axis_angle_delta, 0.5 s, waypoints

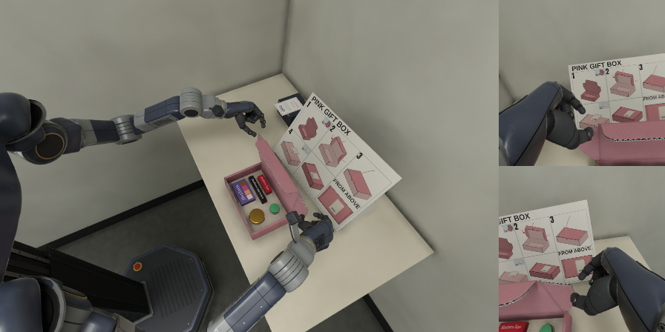R 651 -185 1053, 23 67 -71, 95 -32 0, 14, tips 15 27 124, 15 67 125, 6 44 74, -10 40 66, -21 39 60. L 647 140 1106, 36 -47 -81, -93 -28 -25, 15, tips 15 -26 125, 15 -67 126, 6 -44 74, -9 -40 66, -21 -40 59. Base. Camera 380 -356 1779, 22 48 -85, 90 -44 -1

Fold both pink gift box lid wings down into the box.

right position: 0.0 0.0 0.0; gripper: 1.4; thumb: 0.0 0.0 -0.1; index: 0.0 0.0 0.0; middle: 0.0 0.0 0.0; ring: 0.0 0.0 0.0; little: 0.0 0.0 0.0
left position: 0.8 4.6 -4.8; rotation: -0.81 0.58 -0.03 17.0; gripper: 1.5; thumb: 0.0 0.0 0.0; index: 0.0 0.0 0.0; middle: 0.0 0.0 0.0; ring: 0.0 0.0 0.0; little: 0.0 0.0 0.0
base: 0.0 0.0 0.0
